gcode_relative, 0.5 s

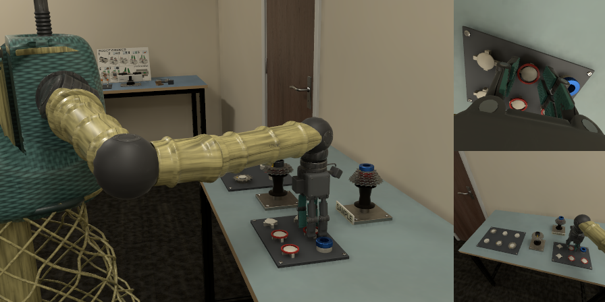R 561 -640 35, 1 1 -100, -22 -98 -1, 48. Base. Camera -95 -1577 564, 40 87 -28, 91 -42 -3

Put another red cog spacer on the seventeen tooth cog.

G91 G1 X0.0 Y0.2 Z0.3 A0.0 B0.0 C0.0 S28.8
